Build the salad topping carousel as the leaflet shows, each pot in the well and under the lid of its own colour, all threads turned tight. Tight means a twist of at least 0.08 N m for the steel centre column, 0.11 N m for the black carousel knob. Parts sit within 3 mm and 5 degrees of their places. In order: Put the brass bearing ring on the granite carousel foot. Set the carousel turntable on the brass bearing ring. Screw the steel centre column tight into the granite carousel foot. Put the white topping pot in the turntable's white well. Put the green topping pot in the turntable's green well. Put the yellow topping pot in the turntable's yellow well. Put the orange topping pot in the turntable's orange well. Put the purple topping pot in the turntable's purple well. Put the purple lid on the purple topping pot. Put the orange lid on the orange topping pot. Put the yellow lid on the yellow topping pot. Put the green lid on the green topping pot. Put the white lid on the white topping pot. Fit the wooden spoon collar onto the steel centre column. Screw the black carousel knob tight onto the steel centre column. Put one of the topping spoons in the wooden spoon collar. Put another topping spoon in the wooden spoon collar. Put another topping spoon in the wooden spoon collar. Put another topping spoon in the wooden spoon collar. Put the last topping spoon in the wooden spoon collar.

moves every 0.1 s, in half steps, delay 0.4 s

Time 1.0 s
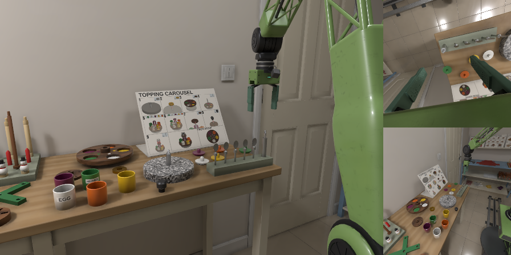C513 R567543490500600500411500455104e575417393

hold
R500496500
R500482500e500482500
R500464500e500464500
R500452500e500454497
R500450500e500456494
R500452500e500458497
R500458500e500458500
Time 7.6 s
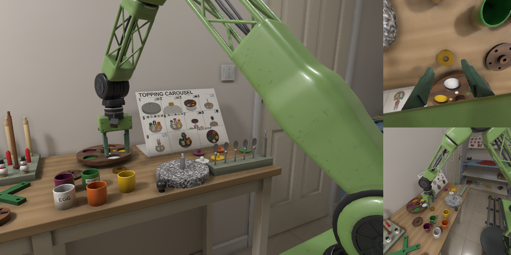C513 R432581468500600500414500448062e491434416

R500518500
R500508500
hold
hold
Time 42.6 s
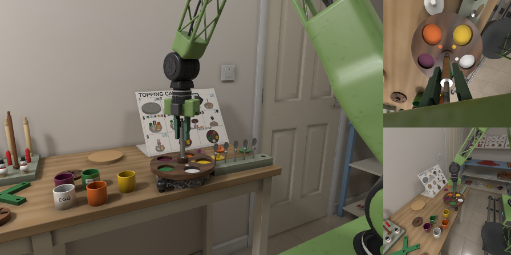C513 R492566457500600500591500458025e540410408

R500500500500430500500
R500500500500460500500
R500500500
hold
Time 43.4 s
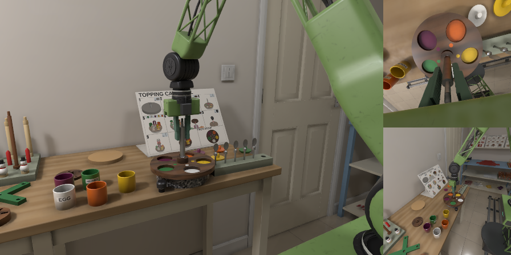C513 R491566457500600500591500542025e540410408

hold
hold
R500500500500512500500
R500500500500544500500
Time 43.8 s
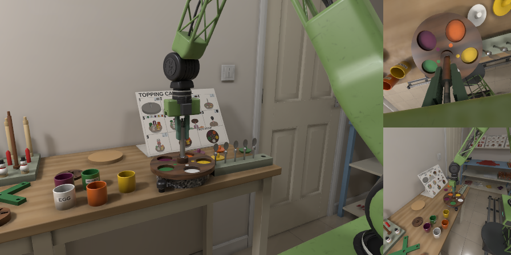C513 R492566457500600500591500541017e540410408

R500500500500570500500
R500500500500580500500
R500500500500582500500
R500500500500584500500
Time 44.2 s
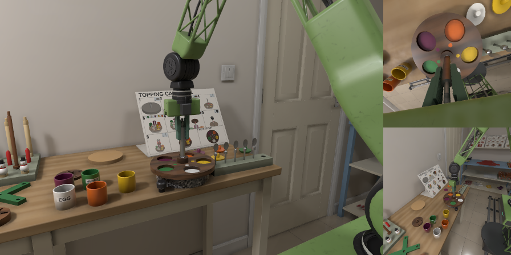C513 R492566457500600500594500534017e540410408

R500500500500584500500
R500500500500582500500
R500500500500582500500
R500500500500582500500
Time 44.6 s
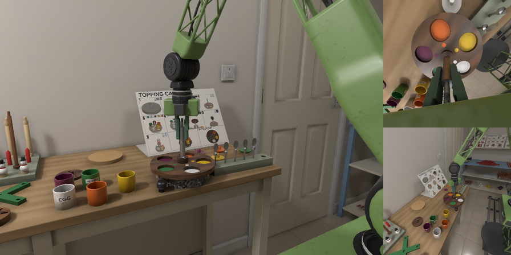C513 R491566457500600500597500476017e540410408

R501500499500582500500
R501500499500582500500
R501500499499582499500
R501500499499582499500
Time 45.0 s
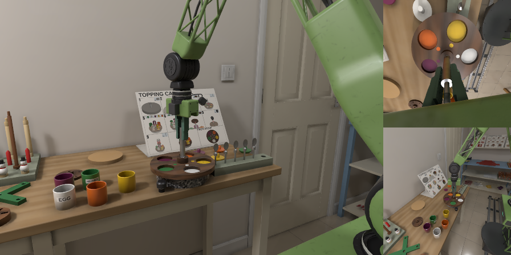C513 R491566458500600500565500424017e540410408

R501500499500582500500
R501500499499582499500
R503500497499582499500
R503500497499582499500
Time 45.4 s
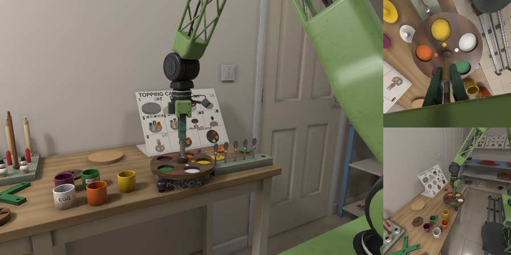C513 R491566458500600500510500400017e540410408

R503500497499584499500
R503500497499584499500
R501500496499582499500
R501500496499582499500
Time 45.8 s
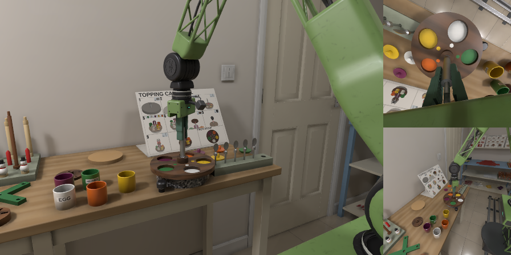C513 R491566458500600500451500413017e540410408

R501500496499582499500
R501500496499582499500
R501500496497582500500
R501500496497582500500
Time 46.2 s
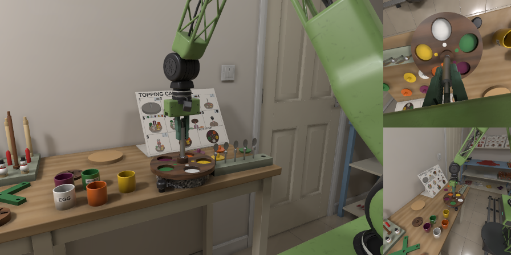C513 R491566458500600501409500458017e540410408

R501500496497582500500
R498500496497582500500
R498500496497582500500
R498500496499582501500
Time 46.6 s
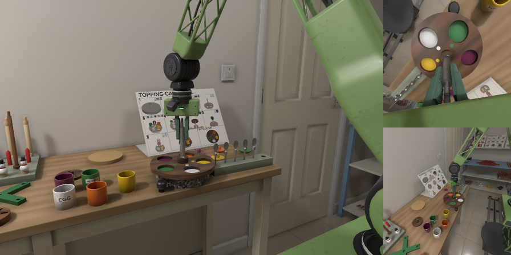C513 R492566458500600501402500517017e540410408

R498500496499584501500
R498500496499584501500
R498500496499582501500
R497500497499582501500
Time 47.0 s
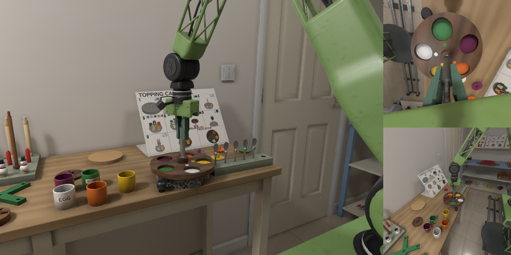C513 R492566458500600500429500571017e540410408

R497500497499582501500
R497500497499582501500
R497500497499578501500
R499500499499552501500
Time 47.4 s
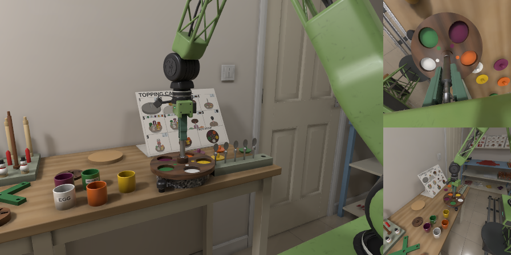C513 R492566458500600500483500599017e540410408

hold
hold
hold
R499498499500500500510
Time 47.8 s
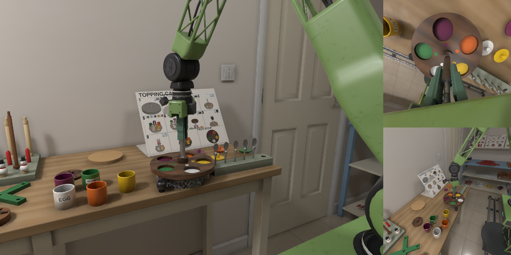C513 R492566458500600500540500592017e540410408

R499498499500500500508
R499500499
hold
R500500500499484501500
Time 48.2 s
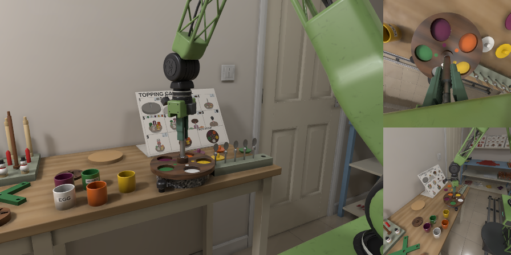C513 R492566458500600500543500590017e540410408

R500500500499452501500
R500500500500428500500
R500500500500418500500
R500500500500418500500
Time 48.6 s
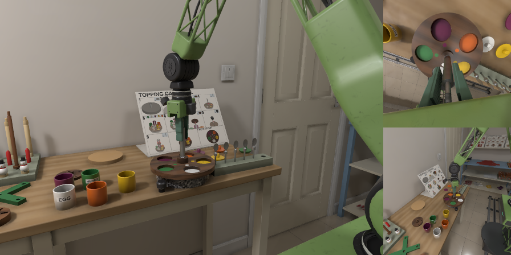C513 R491566457500600500542500591025e540410408

R500500500500418500500
R500500500500418500500
R500500500500418500500
R500500500500418500500
